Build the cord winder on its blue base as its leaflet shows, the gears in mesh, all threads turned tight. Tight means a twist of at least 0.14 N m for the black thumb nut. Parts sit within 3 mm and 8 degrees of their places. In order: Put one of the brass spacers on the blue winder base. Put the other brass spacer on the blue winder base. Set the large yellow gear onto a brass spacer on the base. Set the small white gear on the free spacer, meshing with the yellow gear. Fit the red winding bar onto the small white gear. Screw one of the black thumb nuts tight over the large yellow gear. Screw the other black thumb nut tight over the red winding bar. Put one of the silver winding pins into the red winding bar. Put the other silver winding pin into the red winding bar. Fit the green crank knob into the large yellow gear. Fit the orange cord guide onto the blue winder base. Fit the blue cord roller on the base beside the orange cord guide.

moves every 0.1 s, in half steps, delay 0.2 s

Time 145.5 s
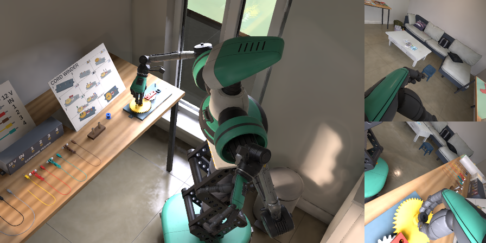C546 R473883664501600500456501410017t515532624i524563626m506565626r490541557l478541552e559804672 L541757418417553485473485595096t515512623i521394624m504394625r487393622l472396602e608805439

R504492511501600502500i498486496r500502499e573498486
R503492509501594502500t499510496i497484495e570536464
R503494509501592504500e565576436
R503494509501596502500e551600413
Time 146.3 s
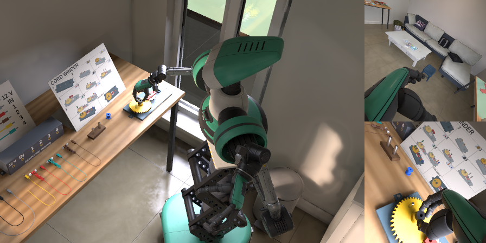C546 R473883664500600499407500537012t517533623i525566627m506555622r490543556l478541551e581826651 L541757418417553485473485595096t515512623i521394624m504394625r487393622l472396602e608805439

R504504505501620497500t499509497i497484494m500499500
R504506507501620497500e407556417
R506506504501620497500t501513497i498488496m500498499e394538436
R503506503501612496500e395522457
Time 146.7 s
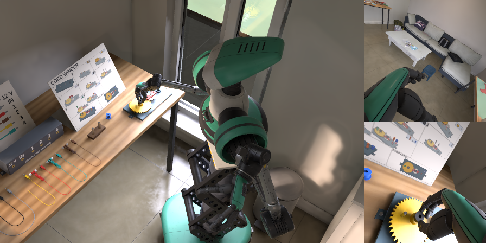C546 R473882665499600499454501589013t514530623i524562625m506555623r490543556l478541551e568842630 L541757418417553485473485595096t515512623i521394624m504394625r487393622l472396602e608805439

R503508501501600496500t504516496i498492497e402508478
R498510501501580496500t507513497i499496499m500501501e420500487
R498508501501560497500t507507499i499499500m500504501r500500501e439498487
R499508503499536498500t508509499i499497500m500501501r500499502l501500501
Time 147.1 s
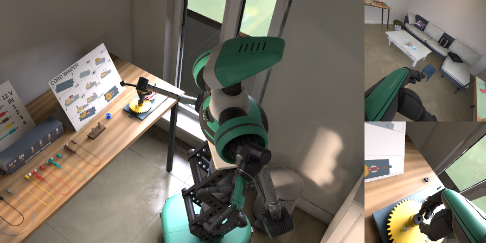C546 R474882665499600500525500597009t508531623i523557624m506554622r490543556l478541551e550844624 L542757418416553485473485595096t515512623i521394624m504394625r487393622l472396602e608805439

R499508503499516498500t509511498m500499500
Rt509512498i499495499
Rt509514497i499494498m500497499
Rt509515497i499493498m500497499r500500499
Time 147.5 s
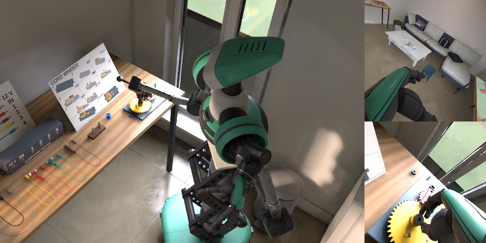C546 R474881665499600500545501589009t507532623i523557625m506555623r490542558l479541552e546844622 L542757418416553485473485595096t515512623i521394624m504394625r487393622l472396602e608805439

hold
R497508505t509508499i500498499m500503501r500499502l501499501
R497506505502494499500t508498501i500506500m500512503r500497504l500500503
R497502505502478499500t508492501i501511500m500515502r500500505l500499504
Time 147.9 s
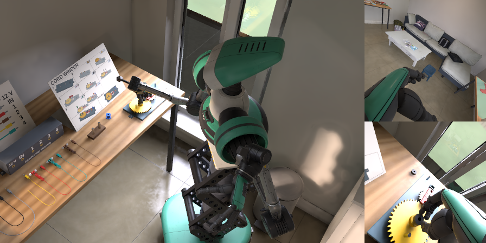C546 R473881665499600500546500589006t507533623i523557625m506552622r490542557l479541552e545844622 L542757418416553485473485595096t515512623i521394624m504394625r487393622l472396602e608805439

R497496505502458499500t509492501i500511500m500512501r500500504
R497490505502426499500t510493501i500506500r500500502
R497488505500400500500t509496501r500500502l500500502e601484555
R499490503502386499500t506499500r500500502e613468568
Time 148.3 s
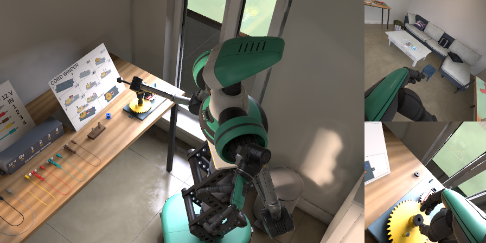C546 R473881665500600500519500598030t513524624i524569625m506569625r490541563l479540556e553844626 L541757419417553485473485595096t515512623i521394624m504394625r487393622l472396602e608805439

R500494500503384501500t500501500l500500502e609454573
R500494500501382502500t497502500r500500502
R500496500501382502500l500499501
R498494501501382502500
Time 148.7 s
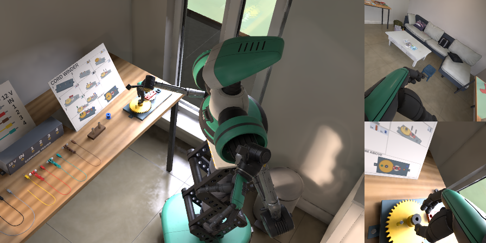C546 R473880665500600501452500588031t518523624i524569625m506569625r490541565l478540559e574836641 L541757419416553485473485595096t515512623i521394624m504394625r487393622l472396602e608805439

R497496499501384502500
R498496501501392502500
R498498501501400502500
R497498503500408500500e464404575
